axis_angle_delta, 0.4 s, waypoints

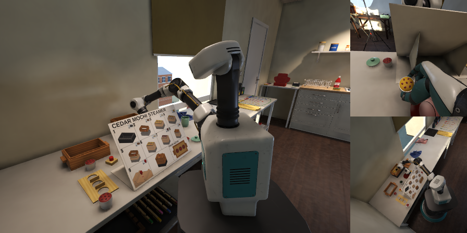R 317 -495 967, -45 -23 -86, -47 88 1, 27, tips 15 18 124, 15 74 125, 6 45 62, -10 43 56, -22 42 51. Base. Camera 181 454 1399, 3 -94 -34, -100 -4 1

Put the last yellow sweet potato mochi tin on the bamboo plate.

position: 1.7 1.0 2.0; rotation: 0.03 0.00 -1.00 27.2; gripper: 1.1; thumb: 0.1 1.2 -0.2; index: 0.1 -1.2 -0.2; middle: 0.0 -0.1 0.1; ring: 0.0 0.0 0.0; little: 0.0 0.0 0.0
base: 0.0 0.0 0.0
